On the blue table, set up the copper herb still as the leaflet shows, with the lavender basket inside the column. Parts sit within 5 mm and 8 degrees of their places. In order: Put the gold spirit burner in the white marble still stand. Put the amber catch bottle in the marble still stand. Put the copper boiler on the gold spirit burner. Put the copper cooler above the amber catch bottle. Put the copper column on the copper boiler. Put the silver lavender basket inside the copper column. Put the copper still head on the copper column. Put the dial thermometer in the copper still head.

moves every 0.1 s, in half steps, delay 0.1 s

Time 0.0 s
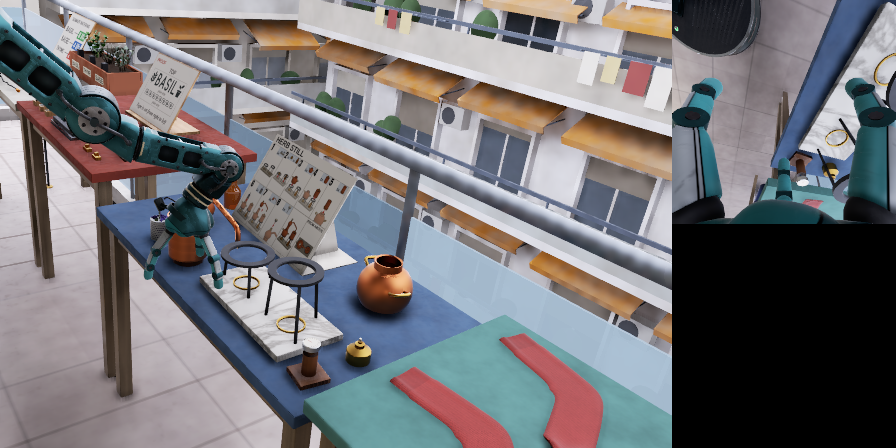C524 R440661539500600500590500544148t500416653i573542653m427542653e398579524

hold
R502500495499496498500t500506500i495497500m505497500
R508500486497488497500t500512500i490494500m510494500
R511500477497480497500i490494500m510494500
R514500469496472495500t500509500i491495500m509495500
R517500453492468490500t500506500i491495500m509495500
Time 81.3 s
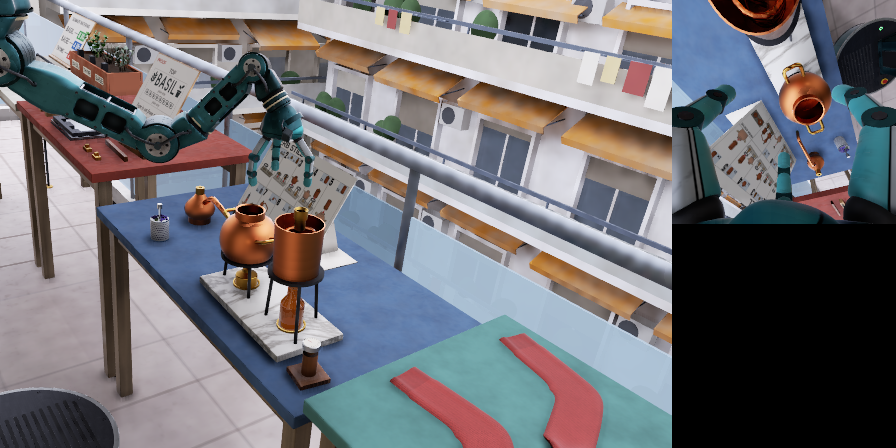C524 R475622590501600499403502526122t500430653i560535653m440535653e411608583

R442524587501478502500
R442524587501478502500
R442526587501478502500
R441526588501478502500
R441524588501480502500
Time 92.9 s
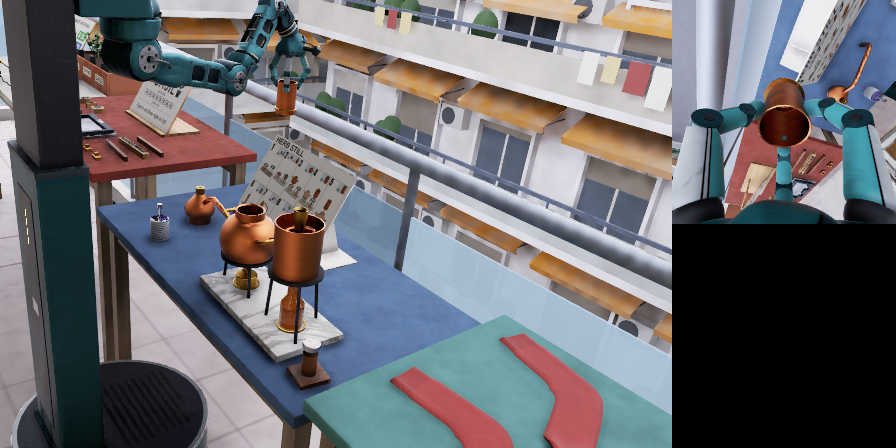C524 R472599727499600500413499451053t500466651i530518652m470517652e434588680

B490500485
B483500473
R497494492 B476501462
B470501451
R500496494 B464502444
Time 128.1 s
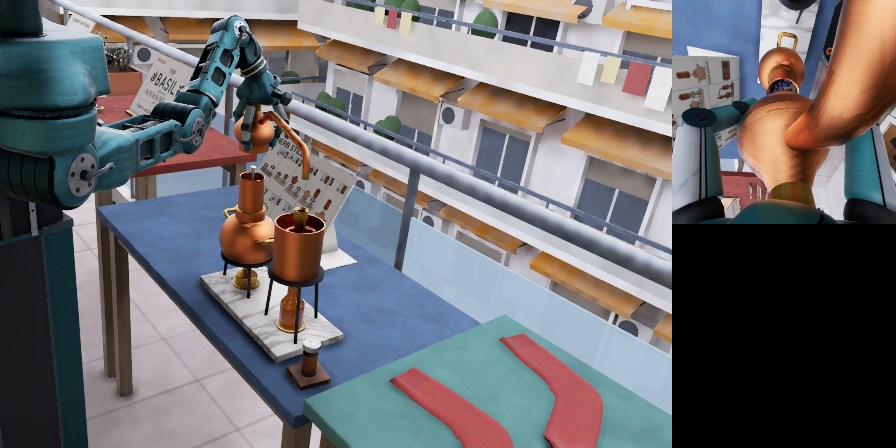C524 R464607592497600499404496471063t500459651i533519652m466520651e433587536

R501524497i462491483m538493485
R499510498i462491483m538493485
R499500498i462491483m538493485
R499498498i462491483m538493485
Ri462491483m538493485
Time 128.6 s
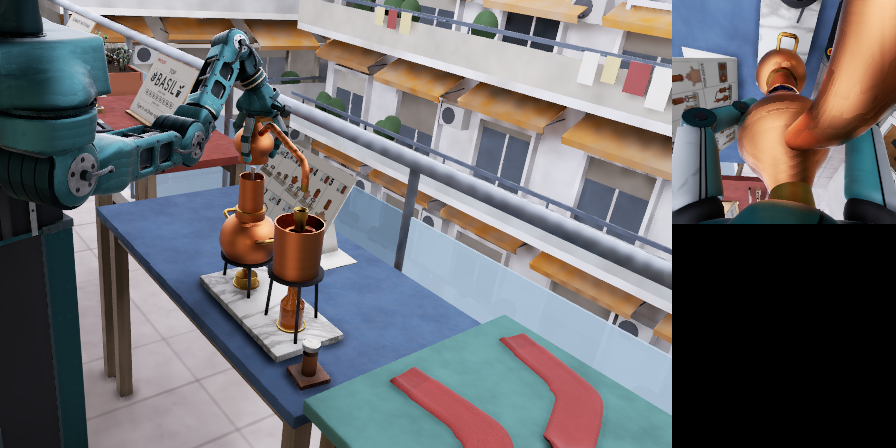C524 R464611591497600499404496471063t500459651i533519652m466520651e433591536

Ri462491483m538493485
Ri462491483m538493485
Ri462491483m538493485
Ri462491483m538493485
Ri462491483m538493485
Ri462491483m538493485
R499504498i462491483m538493485
R497512499498500501500i462491483m538493485
R498516501i462491483m538493485
R500516500498500501500i462491483m538493485
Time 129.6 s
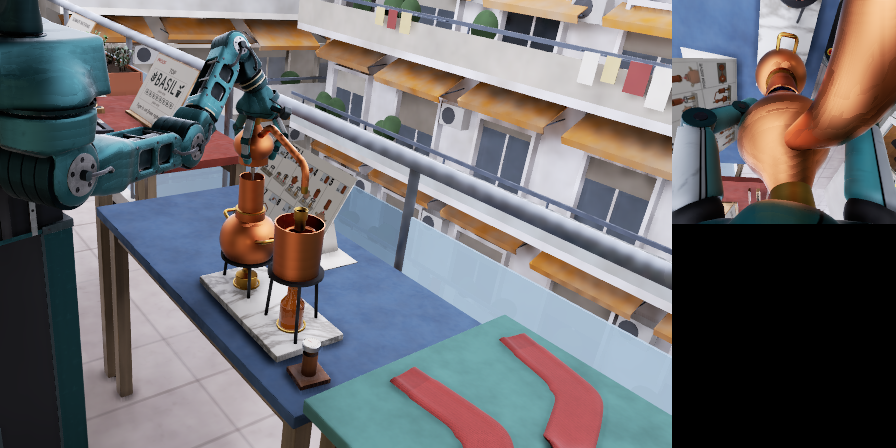C524 R464613591496600498404496471063t500459651i533519652m466520651e433592535

R499516498498500501500i462491483m538493485
R499516498498500501500i462491483m538493485
R499516498498500501500i462491483m538493485
R499516498i462491483m538493485
R499516498498502501500i462491483m538493485
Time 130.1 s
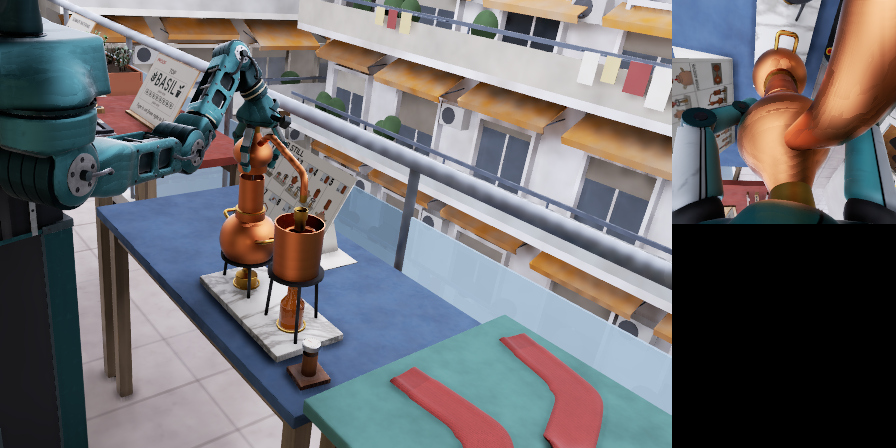C524 R464618591495600497404494471063t500459651i533519652m466520651e434595535

R499518498i462491483m538493485
R500522500i462491483m538493485
R500524500i462491483m538493485
R499516498i462491483m538493485
Ri463492484m538493484
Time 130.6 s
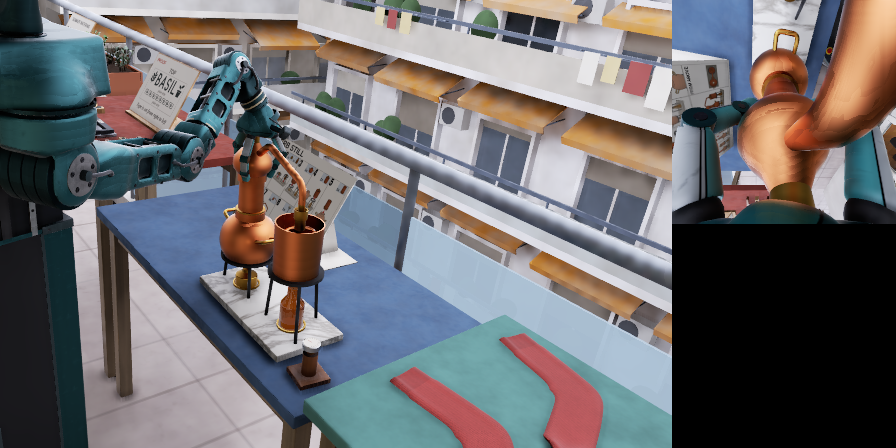C524 R464624591494600497404493472063t500459651i533519651m466520651e433599534

Ri463492484m538493485
Ri462491484m538493485
R500500500500498500500t500512498i467491487m533493488
Rt500505499i486496496m514496497
Rt500499500i500500501m500500501
Rt500499500i501500500m499500500
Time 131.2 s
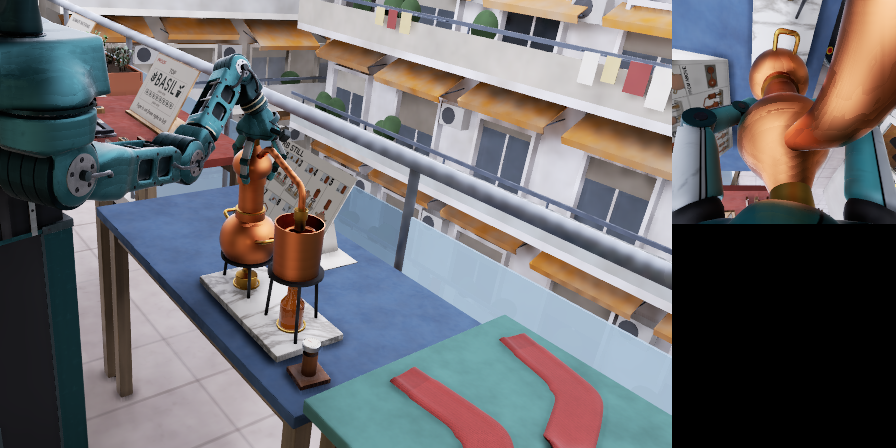C524 R464624591494600497404493471067t500457651i535520652m464521652e434599534

Rt500498500i501501500m499501500
Rt500498500i501501499m499501499
R498500501t500496500i504502500m497502500
Rt500488500i511507500m490506500
Rt500484501i513508501m488507501
Rt500490501m491505501
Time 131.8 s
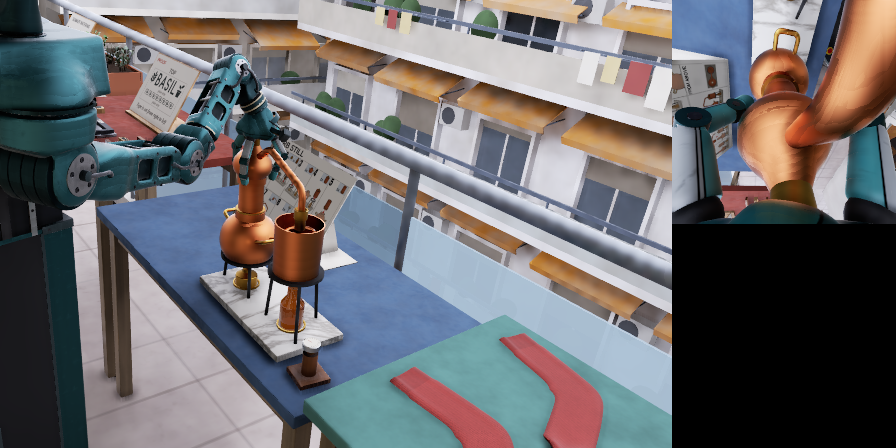C524 R464624591494600497404493471092t500443652i546527652m454527652e433599534

Rt500497500i505503500
Rt500502500
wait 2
R500478500t500496500i504502500m496502500
R500450500t500495500
R500422500m496502500
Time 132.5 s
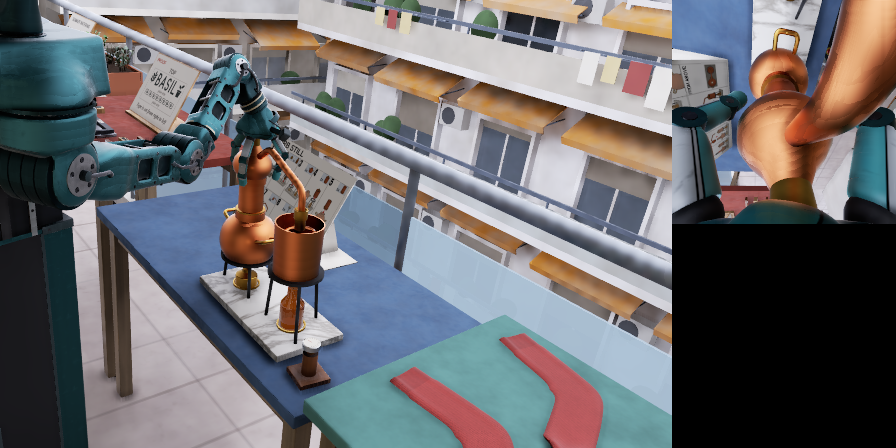C524 R464621592494600497404493471099t500442652i550529652m450529653e434595535

R499406498
R503394497
R512394493500496500500
R541414483500486500500
R571436468500476500500
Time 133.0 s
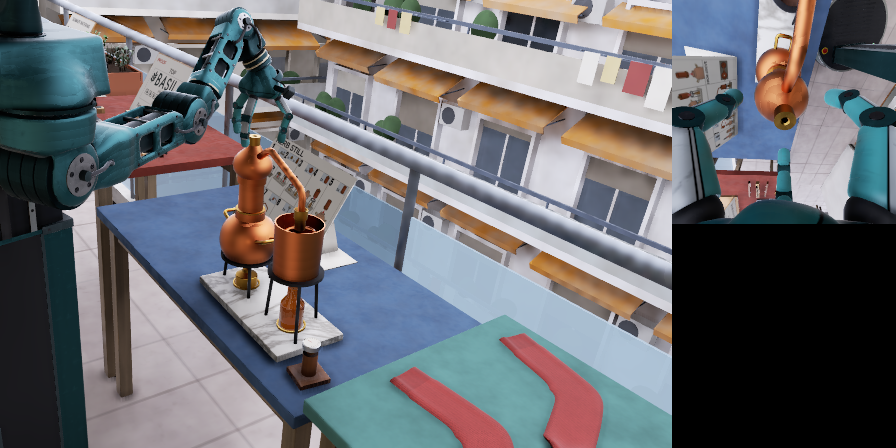C524 R466595591494600497405494469105t500439652i553530652m447530653e437573535

R590462454502480499500
R595482444
R587506436501504497500
R580522432501510497500
R573542433501516497500
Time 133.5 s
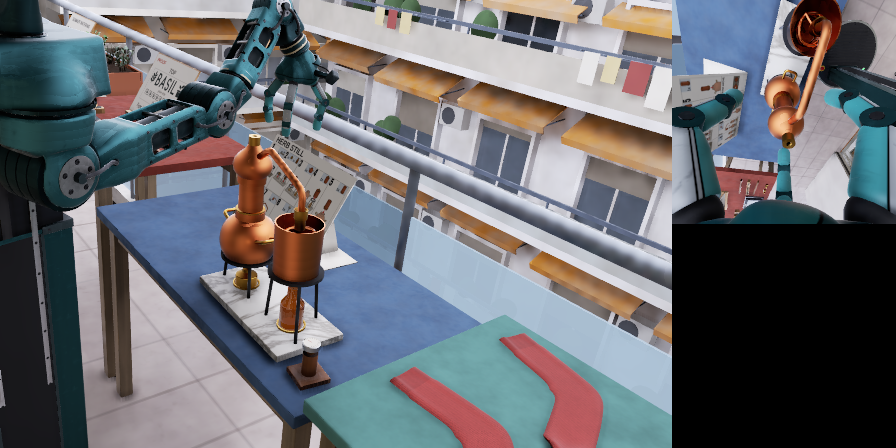C524 R489589576496600497408495461105t500439652i553530652m447530653e453577528

R570554434499520498500
R565562434499520498500
R561564435500520500500
R560568437499522498500
R560568437499522498500
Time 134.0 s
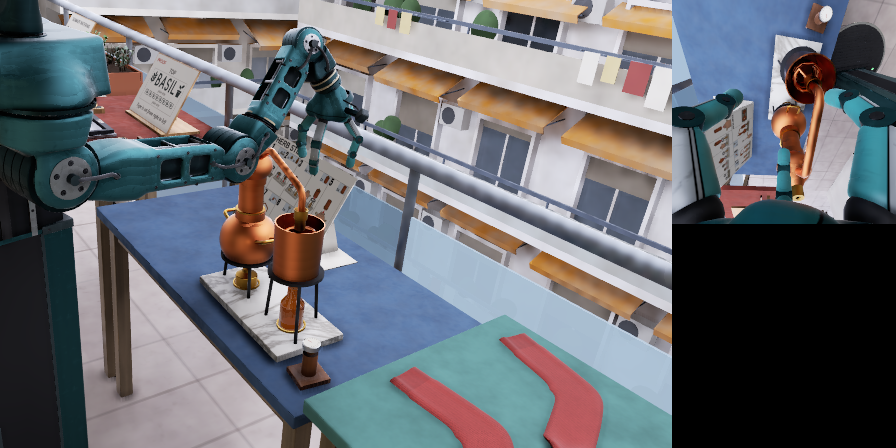C524 R507605559497600499403496478105t500439652i553530652m447530653e463595519

R559568434501520497500
R556566433501520497500
R549566429499520498500
R541566425499518498500
R531570421499514498500
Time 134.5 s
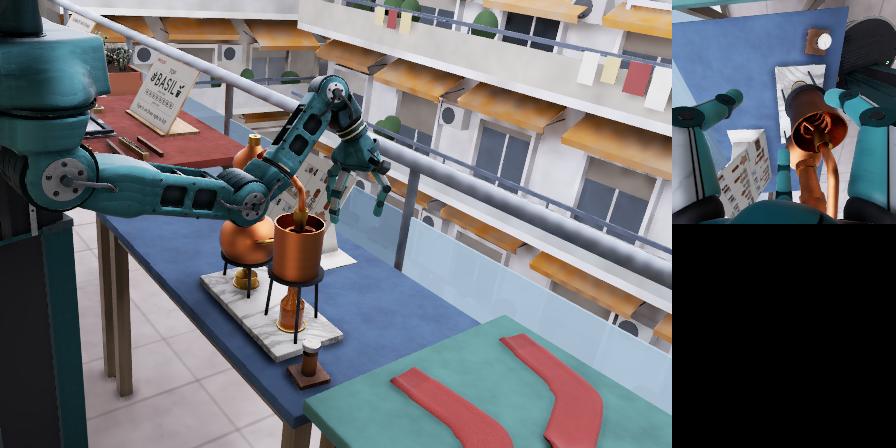C524 R522623540498600500400498497105t500439652i553530652m447530653e469611506

R517572419499512498500
R501576421499510498500
R488580428499506498500
R478584435
R472588440500502500500
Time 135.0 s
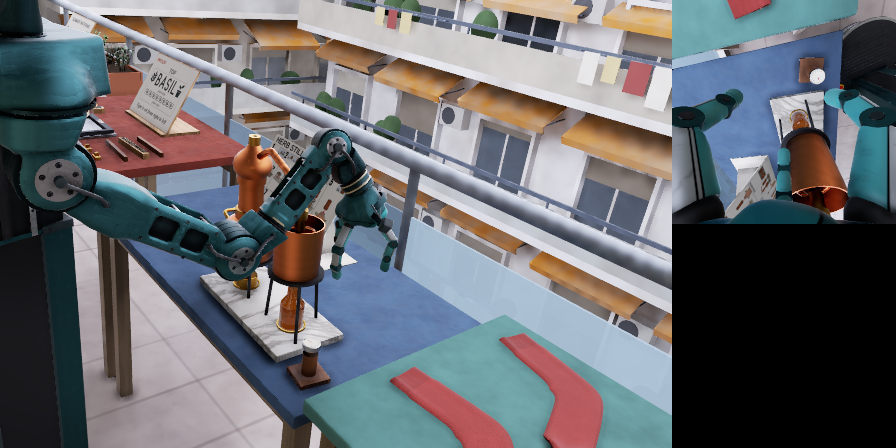C524 R524644520500600500400500506105t500439652i553530652m447530653e464633492

R465590445
R459588453
R456576473
R455564493
R462548507
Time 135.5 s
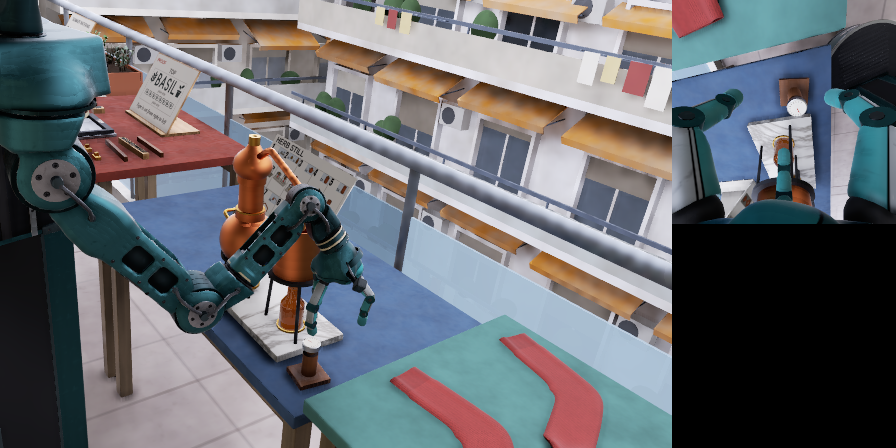C524 R513666508500600500400500506105t500439652i553530652m447530653e450649481

R473530512
R484514510
R495506504
hold
R500500500
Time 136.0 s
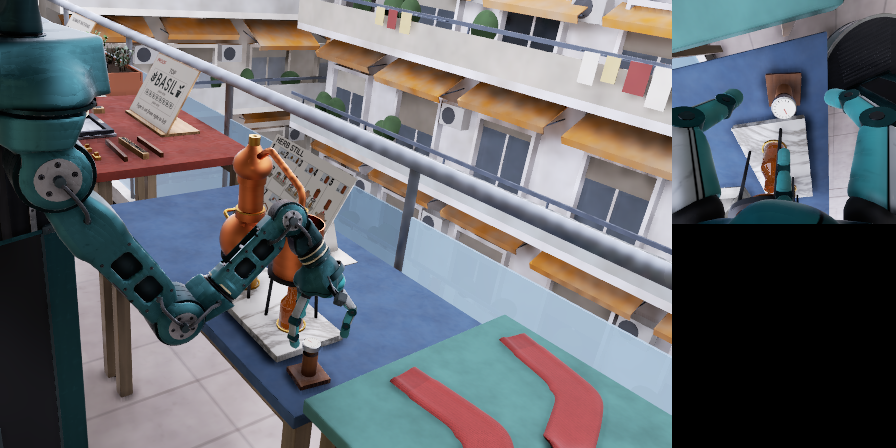C524 R508672510500600500400500506105t500439652i553530652m447530653e446652480

hold
hold
R500520500t500508500i495497500m504498500
R500540500t500514500i490494500m509495500
R498544501i489494500m510494500
R498534501i490494500m510494500
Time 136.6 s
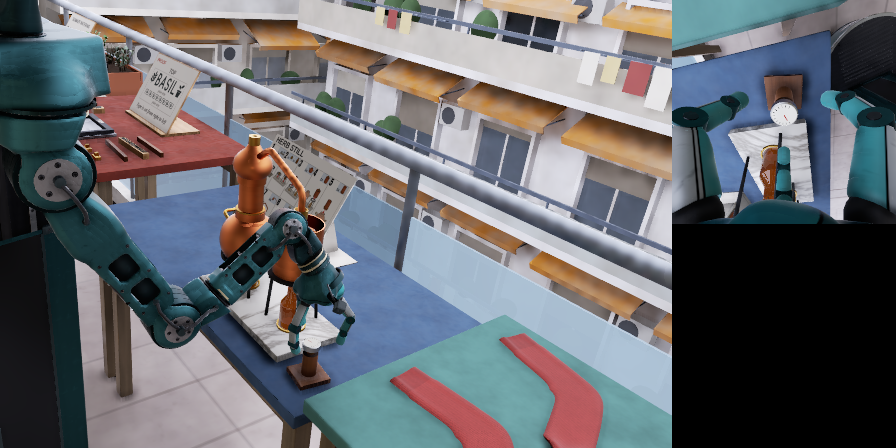C524 R508680510500600500400500506083t500452652i544525652m455526653e443653479

R500520500t500506500i490494500m510494500
Rt500510500i490494500m510494500
Rt500511500i490494500m511494500
Rt500501500i498499500m503498499
Rt500505499i493496498m508496498
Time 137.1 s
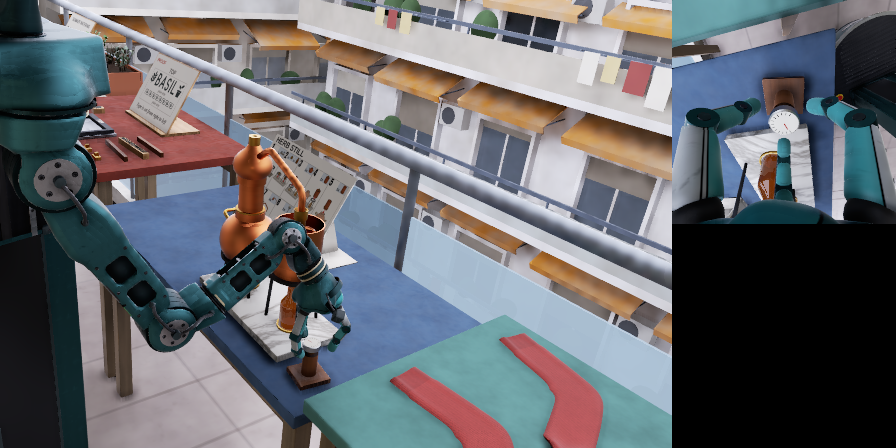C524 R508681510500600500400500506060t500461652i532519652m467519652e442654478

Rt500504500i498499500m503498500
Rt500504499i496497499m504497499
Rt500506499i493496498m508496498
Rt500503501i497498501m503498501
Rt500508501i494496501m506496501
